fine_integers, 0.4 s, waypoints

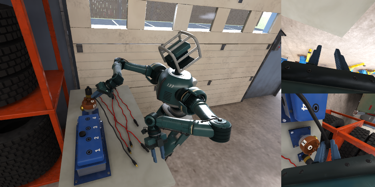R 584 -140 262, 70 -29 -66, 72 28 64, 14. L 379 372 152, -1 53 -85, -100 0 0, 38. Base. Camera 727 710 839, -43 -72 -54, -88 46 8
58385,-14033,26193,14925,17603,3190,1450,37888,37150,15218,-19106,19037,5529,3778,0,0,0

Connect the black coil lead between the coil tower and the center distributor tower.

58957,-10841,26146,14445,18066,3458,0,37902,37144,15213,-19106,19041,5524,3778,93,45,-536
